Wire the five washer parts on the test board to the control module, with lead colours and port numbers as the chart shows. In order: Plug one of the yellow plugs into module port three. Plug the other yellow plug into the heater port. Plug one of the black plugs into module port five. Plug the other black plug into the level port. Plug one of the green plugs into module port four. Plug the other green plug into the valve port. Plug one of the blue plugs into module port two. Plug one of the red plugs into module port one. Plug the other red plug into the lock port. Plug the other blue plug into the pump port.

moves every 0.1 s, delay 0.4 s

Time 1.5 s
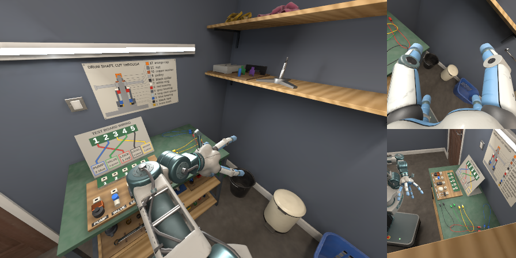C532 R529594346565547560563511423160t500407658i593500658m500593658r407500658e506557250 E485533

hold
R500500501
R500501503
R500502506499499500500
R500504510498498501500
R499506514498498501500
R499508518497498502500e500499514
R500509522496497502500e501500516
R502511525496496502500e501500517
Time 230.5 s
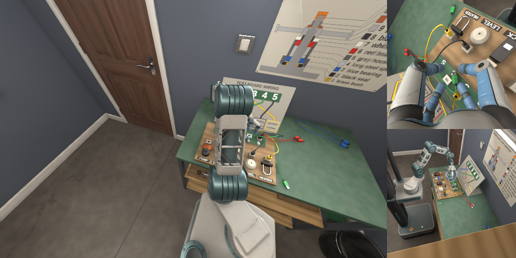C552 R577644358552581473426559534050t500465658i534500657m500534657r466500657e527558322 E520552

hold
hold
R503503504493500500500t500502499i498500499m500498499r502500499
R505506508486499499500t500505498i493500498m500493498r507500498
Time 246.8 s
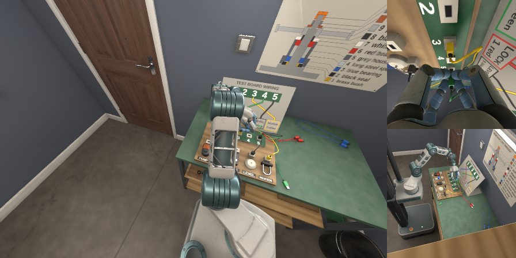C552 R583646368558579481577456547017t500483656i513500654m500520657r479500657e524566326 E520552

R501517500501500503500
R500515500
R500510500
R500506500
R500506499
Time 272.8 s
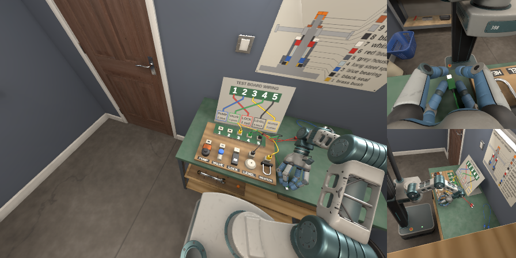C552 R617666296463557427456558568029t500477658i525500658m500525658r475500658e618582293 E520552

hold
hold
Ri499500500r507500497
hold
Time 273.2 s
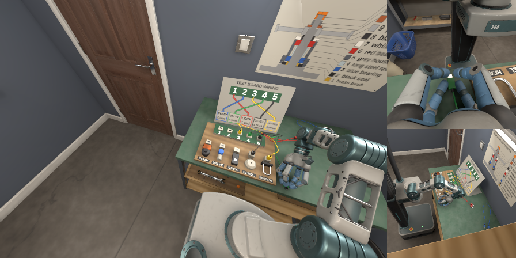C552 R617666296463557427456558568023t500482656i518500655m500524657r477500657e618582293 E520552

Rt500494502i506500503m500498500r502500500
Rt500491503i510500504m500501501r498500501
Rt500492502i509500503
hold
Rr499500500
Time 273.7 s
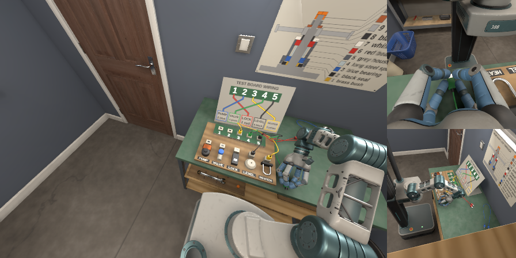C552 R617666296463557427456558568021t500484655i515500654m500524657r477500657e618582293 E520552

hold
Rr500500499
hold
Rm500499499
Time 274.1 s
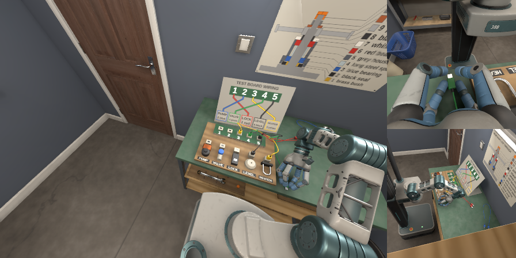C552 R617666296463557427456558568031t500475657i525500658m500525658r475500658e618582293 E520552

hold
hold
hold
Rr501500500
R501500501500499501500
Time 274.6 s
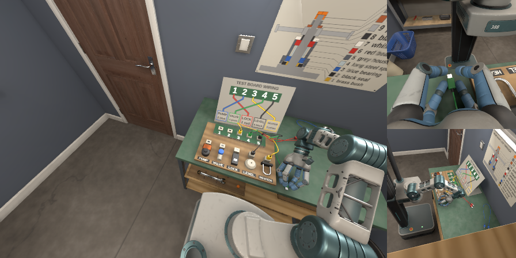C552 R617666296463557427456558568031t500475657i525500658m500525658r474500657e618582293 E520552

R501500502499498501500
R500501503499497500500r502500500
R500501502499496500500
R500501501
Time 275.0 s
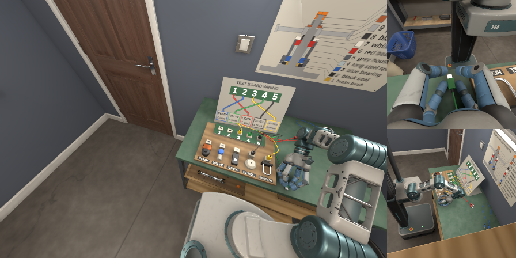C552 R617666296463557427456558568031t500475657i525500658m500525657r474500657e618582293 E520552

hold
hold
hold
Rt500502500i497500499m500498500r504500499
